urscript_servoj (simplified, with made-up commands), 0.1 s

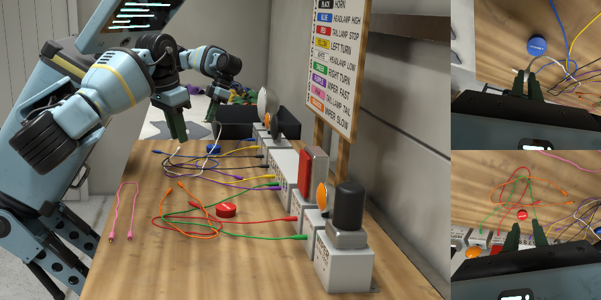R joints 154 87 -83 125 112 -105 13, 366 -390 220, 23 14 -96, -50 87 0, 26. L joints 139 42 -99 98 123 -97 -109, 463 197 120, -33 -10 -94, 26 -97 2, 10. Torso joints 336. Base. Camera 388 -1468 519, 8 95 -30, 100 -7 3
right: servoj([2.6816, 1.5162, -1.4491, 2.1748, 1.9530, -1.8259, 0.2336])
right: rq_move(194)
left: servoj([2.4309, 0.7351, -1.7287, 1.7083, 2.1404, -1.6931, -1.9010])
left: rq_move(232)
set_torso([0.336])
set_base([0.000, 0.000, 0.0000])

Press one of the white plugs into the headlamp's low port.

left: rq_move(254)
